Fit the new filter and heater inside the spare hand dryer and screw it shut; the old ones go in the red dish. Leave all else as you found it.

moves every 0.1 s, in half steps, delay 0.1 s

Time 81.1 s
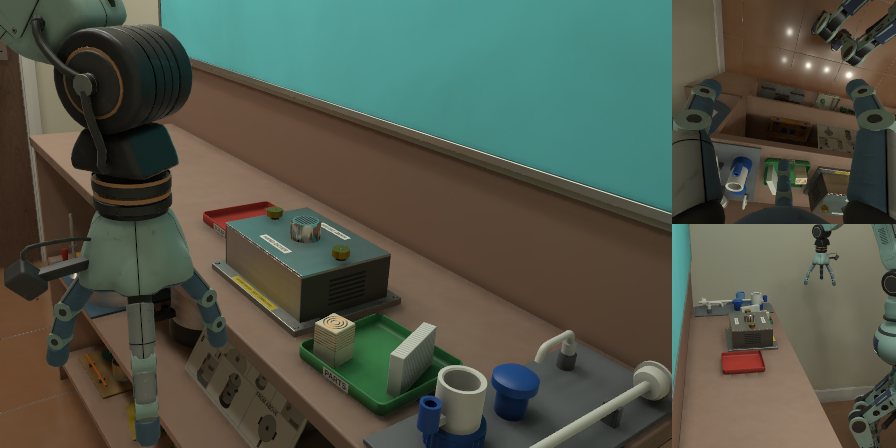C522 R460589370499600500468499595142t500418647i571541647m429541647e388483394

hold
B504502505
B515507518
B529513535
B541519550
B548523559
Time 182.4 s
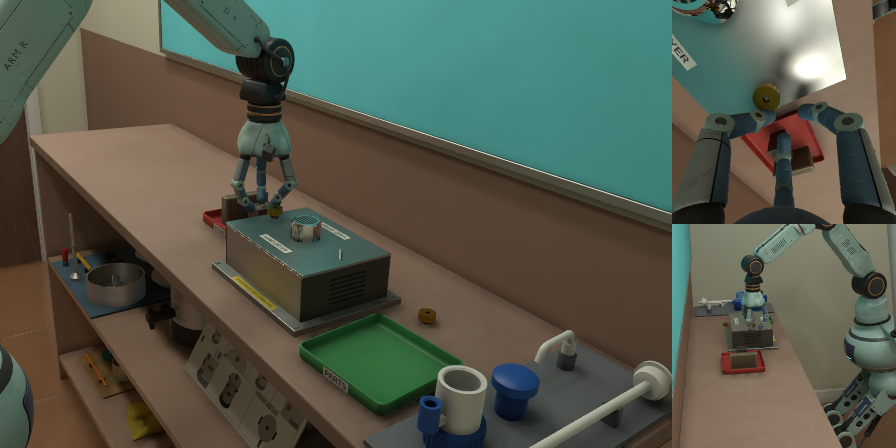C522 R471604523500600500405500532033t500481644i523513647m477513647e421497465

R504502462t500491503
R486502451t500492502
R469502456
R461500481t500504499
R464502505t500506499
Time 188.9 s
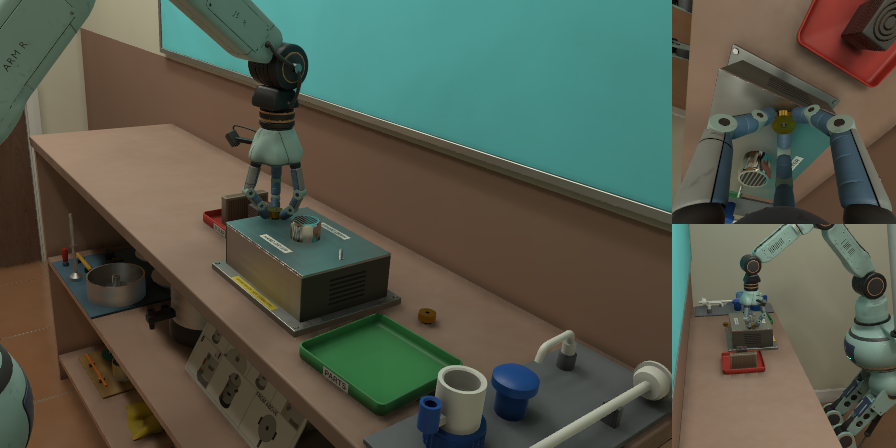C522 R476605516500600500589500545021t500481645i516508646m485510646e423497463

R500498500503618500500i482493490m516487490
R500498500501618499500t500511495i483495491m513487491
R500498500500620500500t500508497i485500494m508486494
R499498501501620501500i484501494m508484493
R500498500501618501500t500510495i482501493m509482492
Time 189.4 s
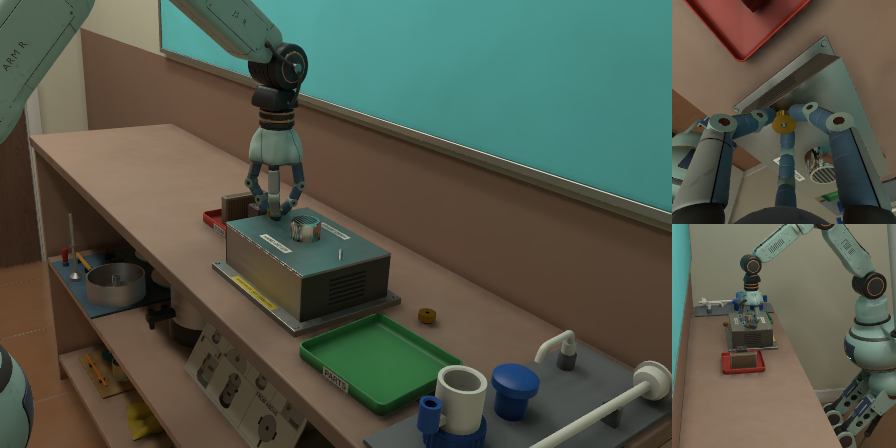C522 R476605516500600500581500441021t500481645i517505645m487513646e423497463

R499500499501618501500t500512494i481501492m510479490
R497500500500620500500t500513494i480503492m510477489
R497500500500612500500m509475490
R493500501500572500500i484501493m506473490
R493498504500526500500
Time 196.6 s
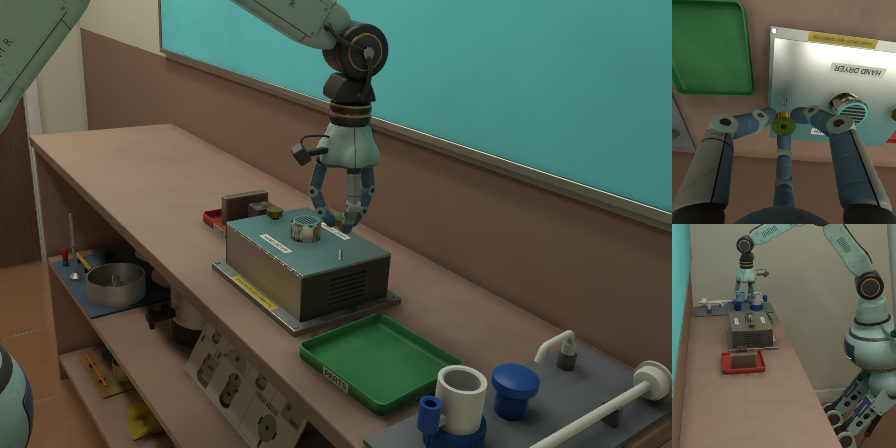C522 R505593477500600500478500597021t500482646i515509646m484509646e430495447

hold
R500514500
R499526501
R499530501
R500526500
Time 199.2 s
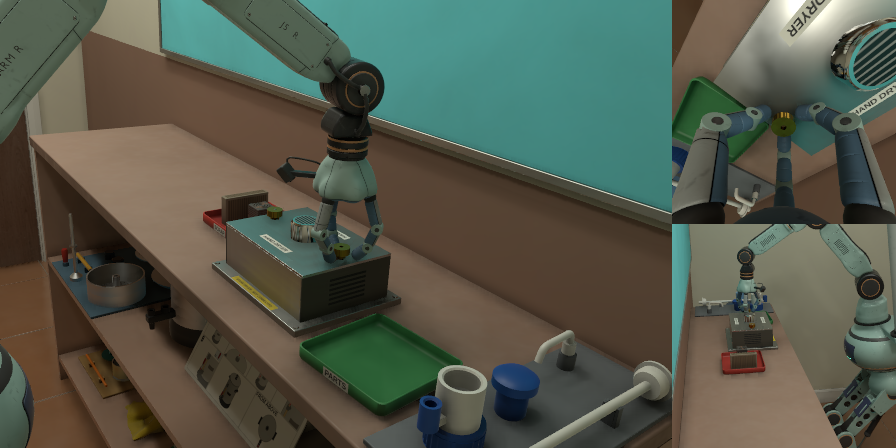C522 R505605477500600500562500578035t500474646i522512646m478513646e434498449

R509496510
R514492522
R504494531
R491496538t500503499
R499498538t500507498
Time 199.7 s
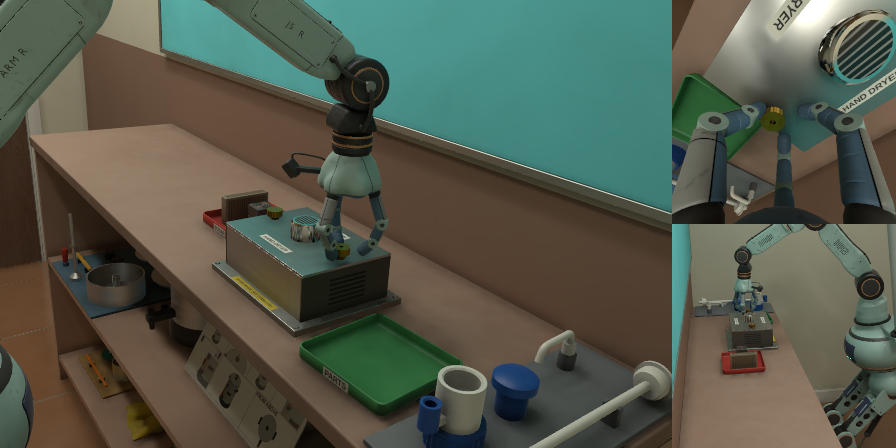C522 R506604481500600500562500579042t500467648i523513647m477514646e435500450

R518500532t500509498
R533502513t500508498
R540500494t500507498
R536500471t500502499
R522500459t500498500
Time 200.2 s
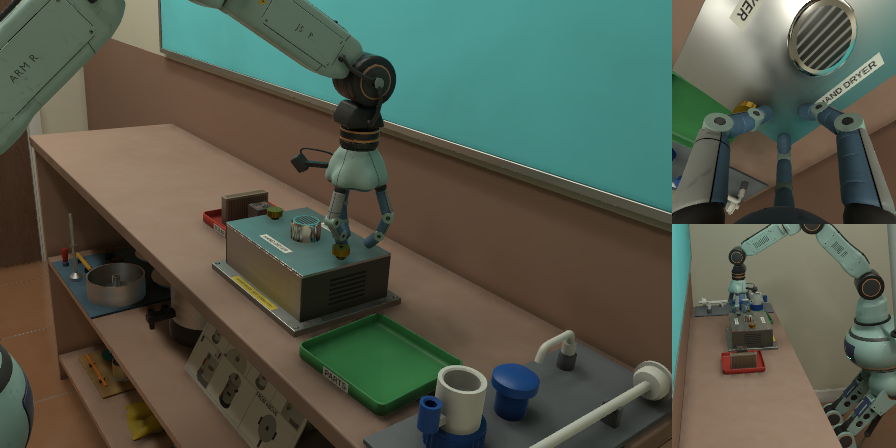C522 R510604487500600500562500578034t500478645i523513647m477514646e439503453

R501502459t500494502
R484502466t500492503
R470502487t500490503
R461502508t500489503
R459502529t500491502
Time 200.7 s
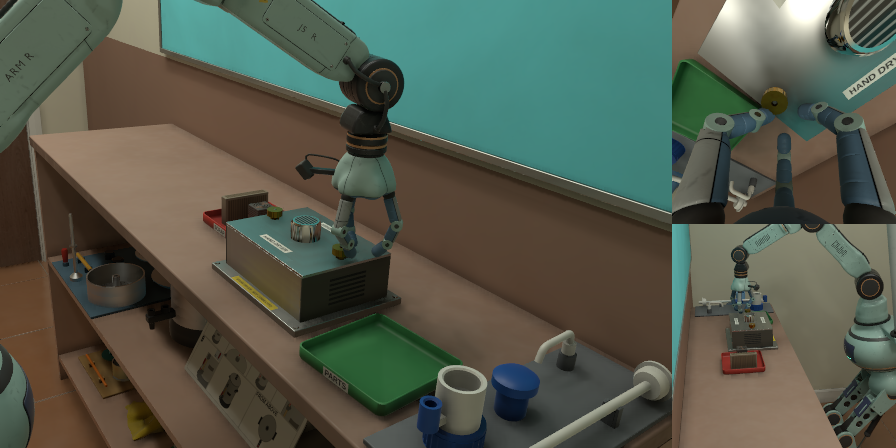C522 R511604478501600500562500579035t500478645i523513647m477514646e438501450

R471502542
R496502541t500504500
R517500531t500505499
R532500512t500506499
R540500494t500508498
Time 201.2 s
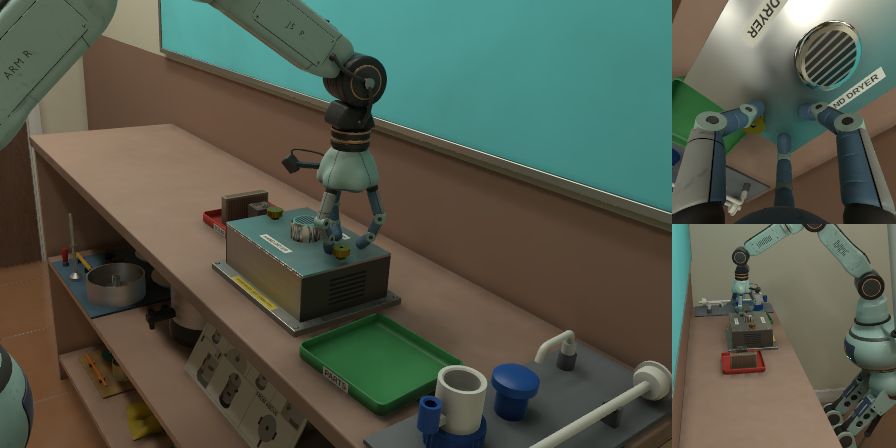C522 R506604487500600500562500579042t500466648i523513647m477514646e436501453

R540500470t500508499
R530500452t500503500
R503502455t500497501
R481502466t500494502
R468502488t500492502
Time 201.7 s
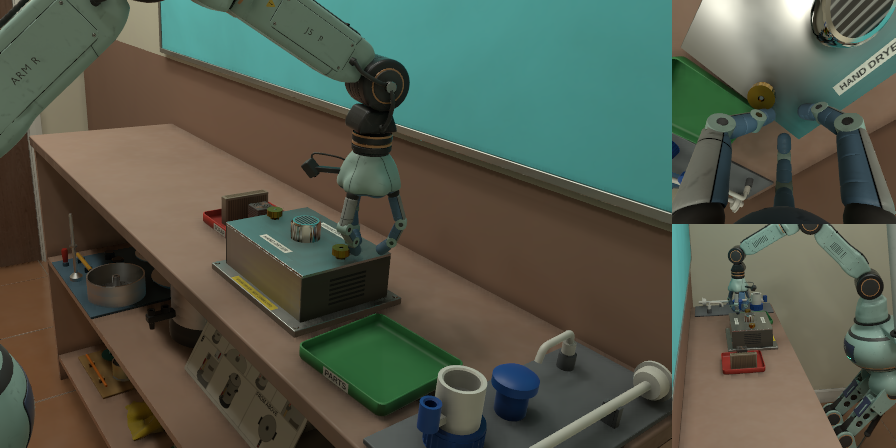C522 R513604480500600500562500578033t500480645i523513647m477514646e440503451

R461502508t500491502
R459502529t500493502
R469500543
R496500541t500505499
R518500529t500506499
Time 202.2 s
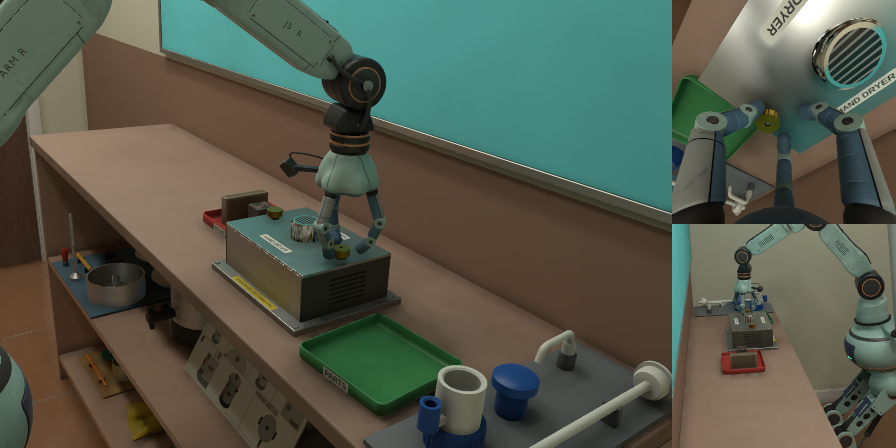C522 R505604483500600500562500579042t500467648i523513647m477514646e435500451

R532502512t500506498
R540500494t500506498
R540500470t500505498
R525502453
R501504456t500496502
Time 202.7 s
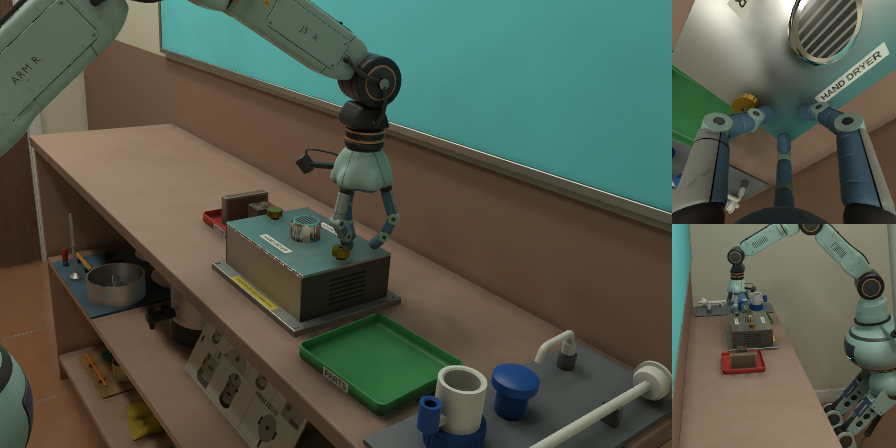C522 R512604485500600500562500578034t500479644i523513647m477514646e440504453

R481502466t500494503
R467502487t500492503
R461502508t500491503
R460502530t500492502
R469502543
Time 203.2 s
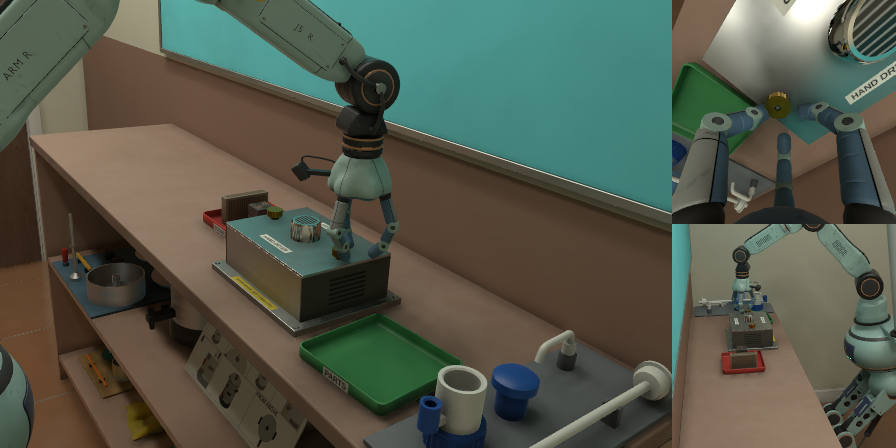C522 R509604478500600500562500579040t500470647i523513647m477514646e437500450

R493502541t500505499
R517502531t500507499
R532502512t500506499
R540500494t500507498
R537500470
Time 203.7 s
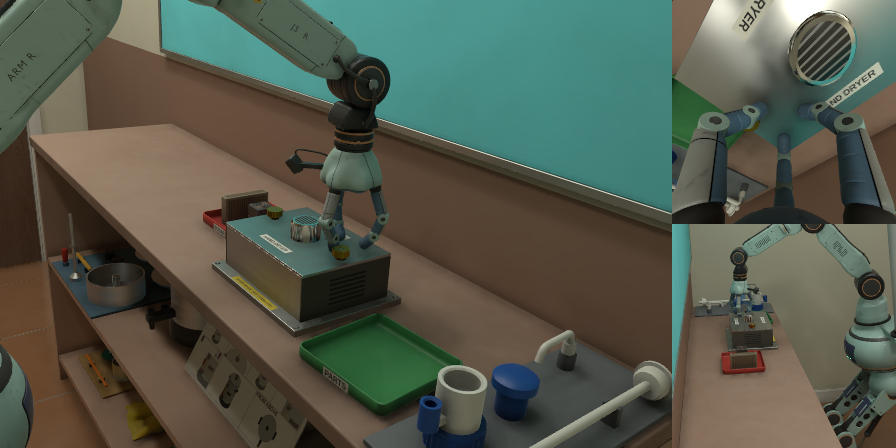C522 R508605488499600500562500578040t500470648i523513647m477514646e438503454

R525502453
R503502455
R481502463t500493502
R460502476t500492503
R447502486t500491503
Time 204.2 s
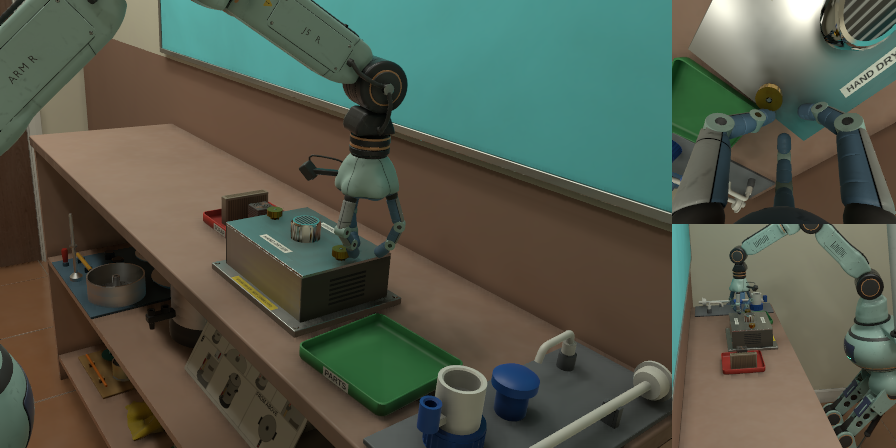C522 R512604479500600500562500578034t500479644i523513647m477514646e439502450

R459502496t500493502
R483500499t500498500
Rt500502500
Rt500503499
hold
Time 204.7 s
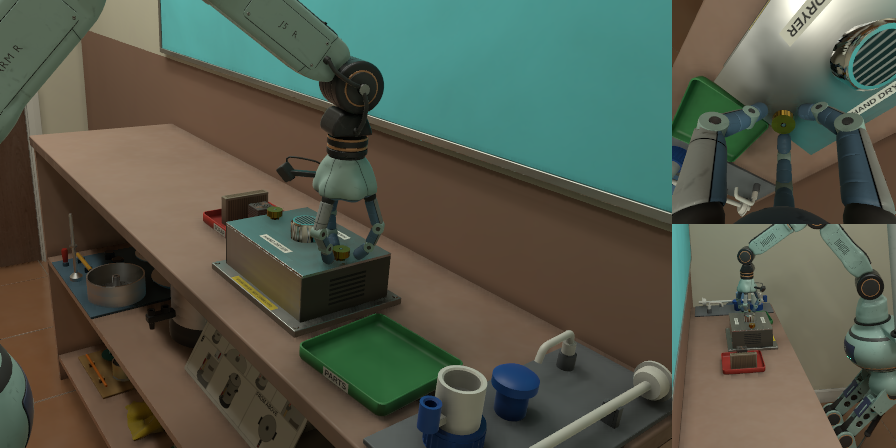C522 R505605477500600500562500579039t500471647i523513647m477514646e434498449

hold
R500500500500466500500
R500500500500430500500
R500500500500416500500
R500500500499414499500t500504500i495498500m504497500
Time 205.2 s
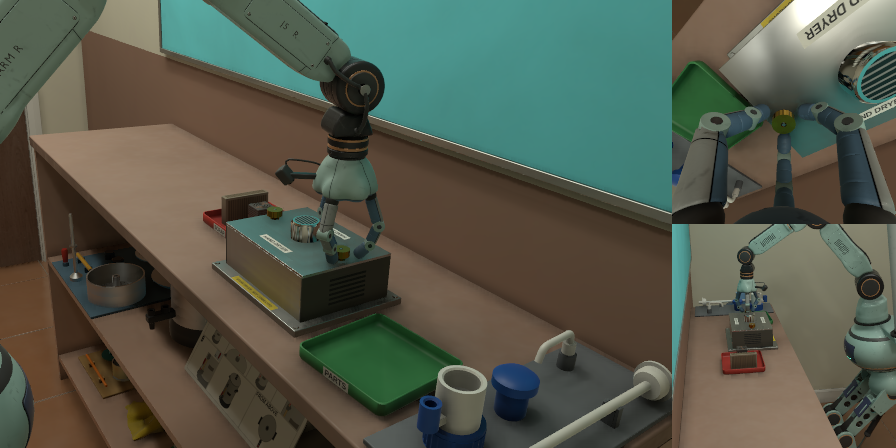C522 R505605477500600500540500591038t500473646i523513647m477514646e434498449

R500500500499416499500m508495500
R500500500499420501500t500504500i495497500m505497500
R500500500499450501500t500504500i495497500m504498500
R500500500500492500500t500504500m503499500
R500500500501548499500t500504500
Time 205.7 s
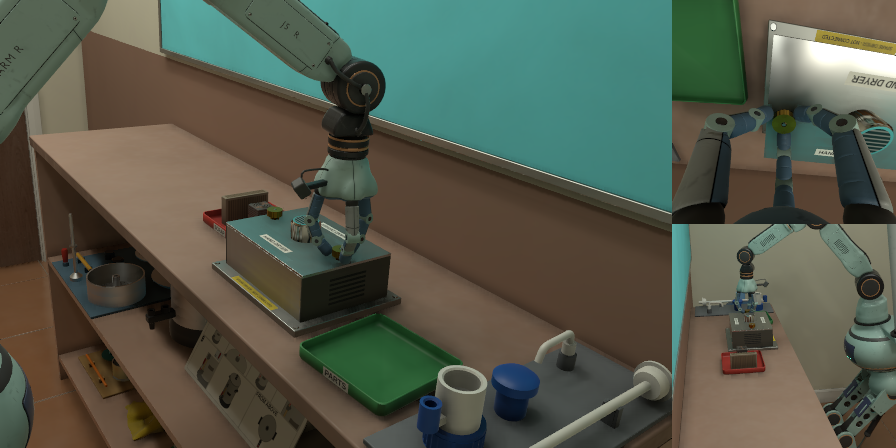C522 R505605477500600500473500596026t500478646i518511647m482510646e434498449

R500500500500594500500t500502499i496497498m503498499
R500500500500614500500t500506497i489494494m509493495
R500502500500618500500t500512494i482491490m516489491
R500500500501620501500t500513493i480491488m517489489
R500500500501620501500t500513494i481491490
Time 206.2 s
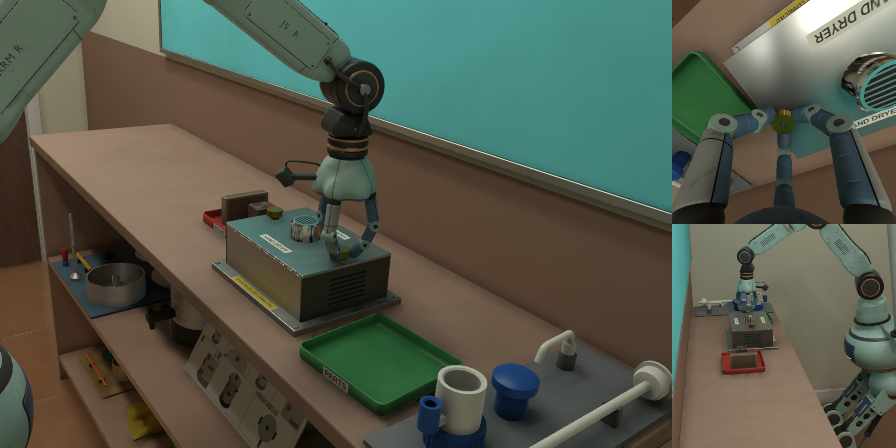C522 R505605477500600500549500587021t500481646i516508646m484510646e434498449

R500500500500618500500
R500498500501620499500
R500498500501618499500
R500498500500618500500
R500498500501620501500
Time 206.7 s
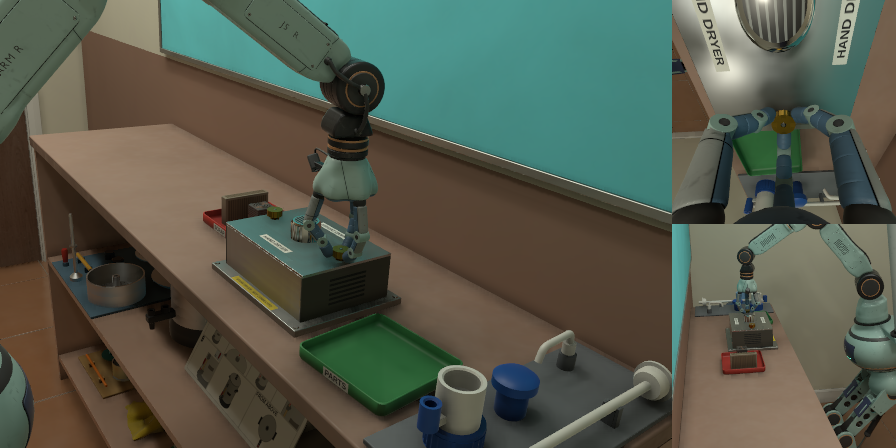C522 R505605477500600500600500495021t500481646i516509646m484509646e434498449

R500498500503618500500
R500498500500618500500
R499498501500618500500t500510495i484494492m513490492
R499500501500620500500t500508496i486496493m510491494
R500500500500620500500t500509496i483496492m511488493
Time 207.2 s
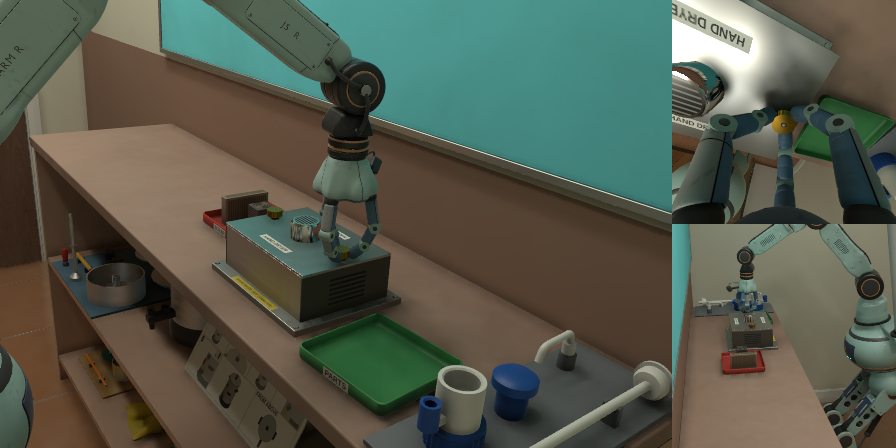C522 R505605477500600500541500409021t500481646i517507646m486511645e434498449

R500500500500620500500t500511495i480498491m511483491
R499498501501612499500t500512494i479498490m511480490
R499500501500572500500i479500490m511479490
R497500503500528500500i479502491m510478490
R497498503i479503492m509477490
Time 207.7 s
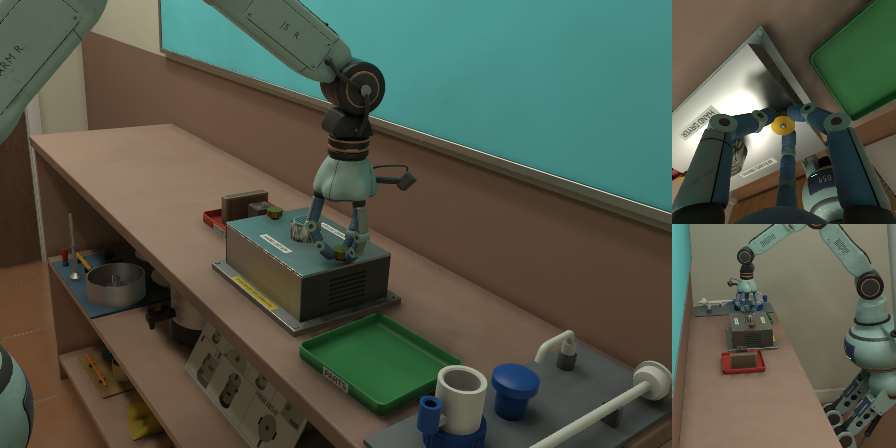C522 R505605477500600500448500414020t500482645i516503645m487514645e434498449

hold
Rt500509496i486498494m511485492
Rt500503499i495500498m504495498
Rt500499500i502499500m500501500
Rt500497500i503501500m498502500
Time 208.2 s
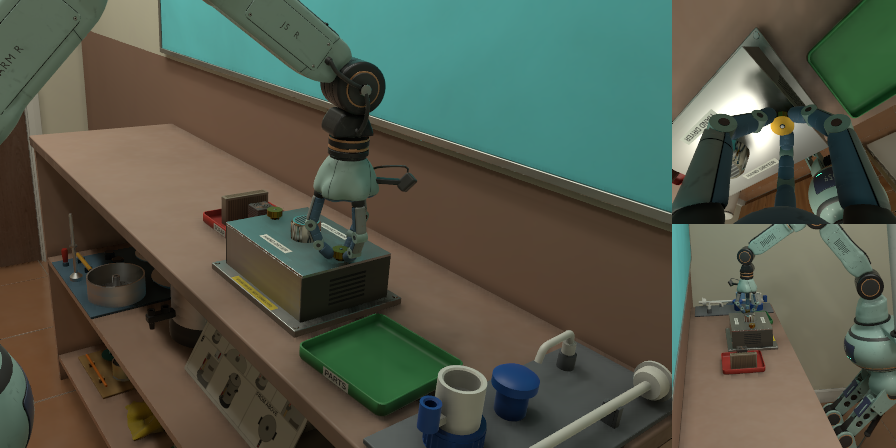C522 R505605477500600500446500416021t500481645i515505646m485513646e434498449

R497500503t500495500i504502500m496502500
Rt500492500i506507500m492501500
Rt500495501i506508500m493500501
Rm495499501
R500496500i502503501
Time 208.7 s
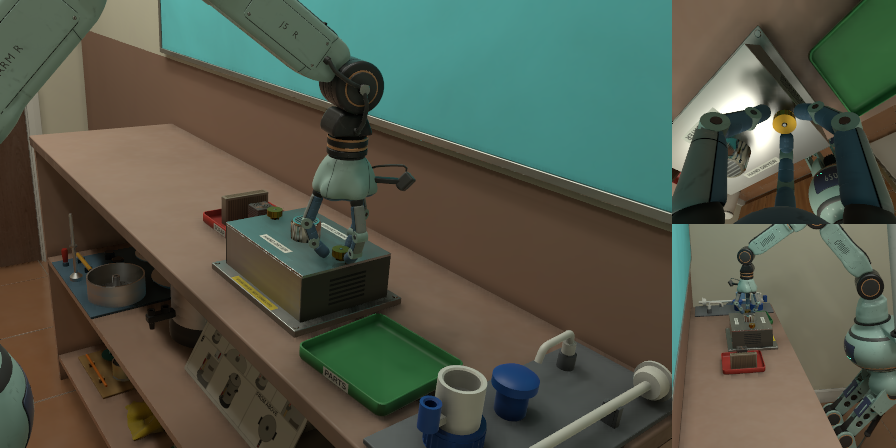C522 R505605477500600500446500416036t500473646i523511646m479515646e434498449

R500476500m499499500
R499454499i499500500
R492430494
R484412488
R474408480
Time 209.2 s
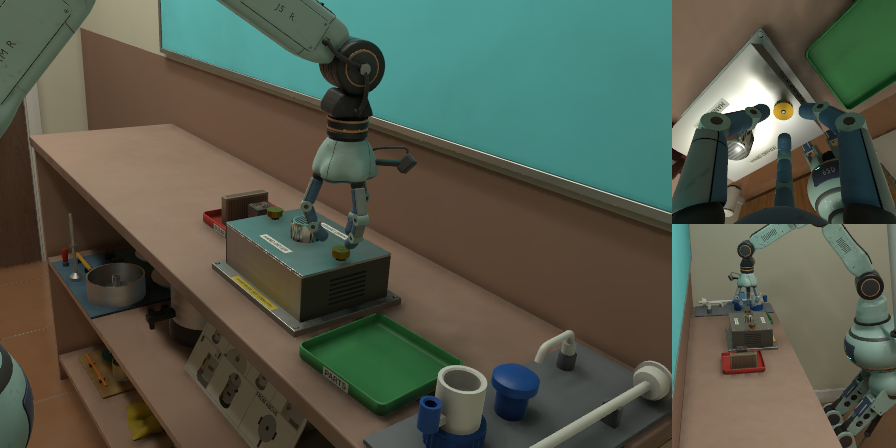C522 R504596477500600500446500416039t500473646i524514646m477514647e430495447

R467418475
R472434477
R480454483
R489476491
hold
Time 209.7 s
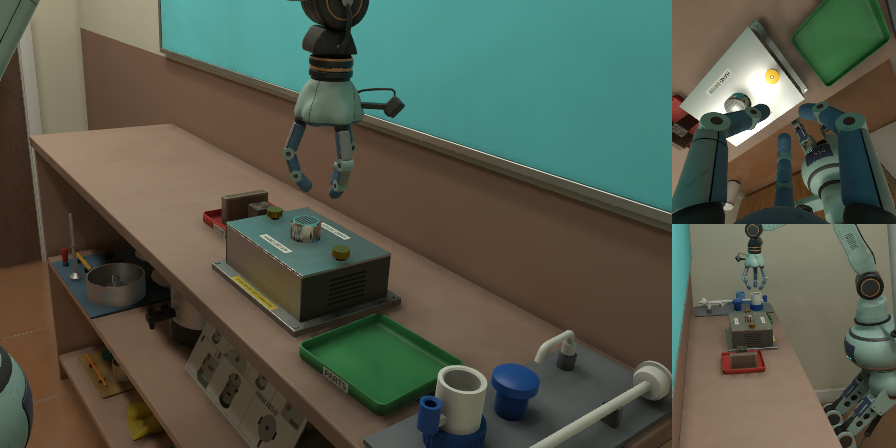C522 R497576471501600500446501416039t500473646i524514646m477514647e419487442

hold
hold
hold
hold
hold
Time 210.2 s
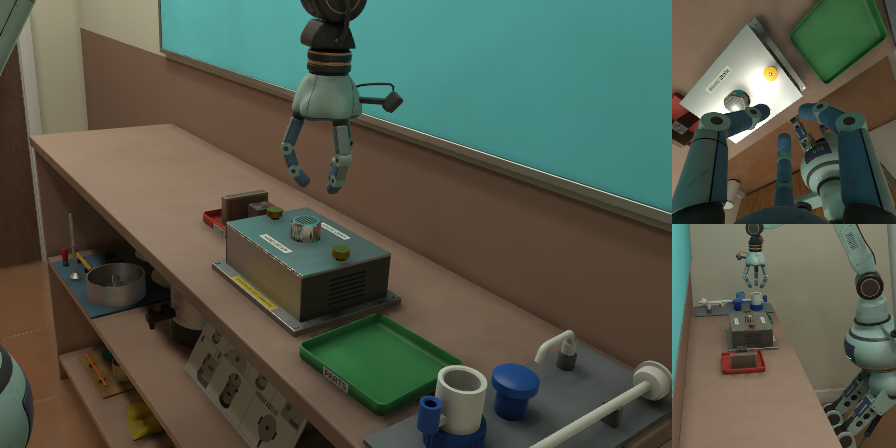C522 R497575471500600500446500416039t500473646i524514646m477514647e418487441

hold
hold
hold
hold
hold
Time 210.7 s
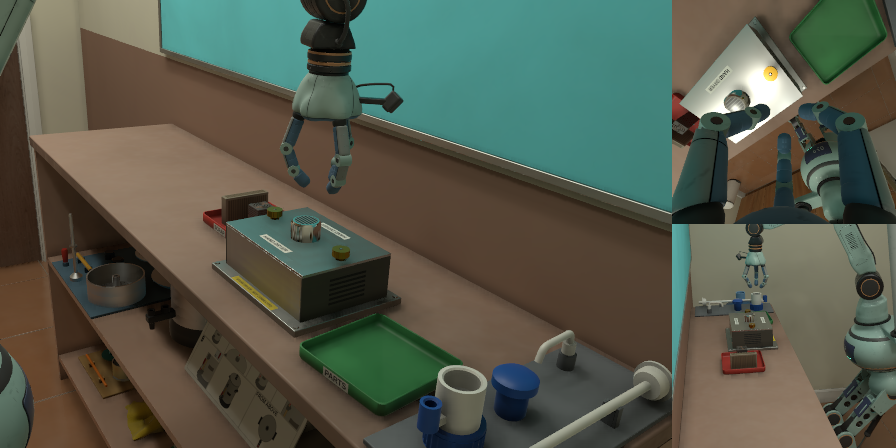C522 R497575471500600500446500416039t500473646i524514646m477514647e418487441

done
